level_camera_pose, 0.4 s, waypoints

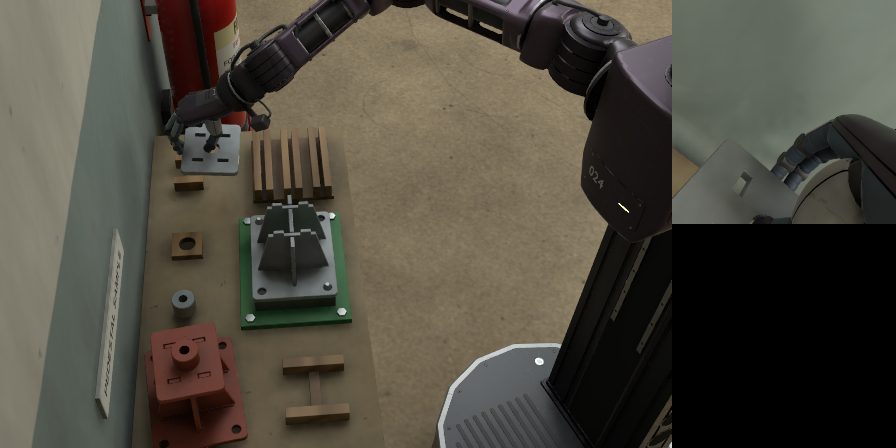R -220 955 981, -21 98 -1, -98 -21 -5, 27, tips 13 19 104, 19 58 105, 5 58 104, -8 34 49, -18 33 44. Base. Camera 1088, 1 76 65, 100 -1 0
R445739495479598499402479495027t500500500i500500500m500500500r500500500l500500500 B500500500

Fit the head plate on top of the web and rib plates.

R460729479480598499402480493012t503529490i498487496m500489496r499502498l500502499
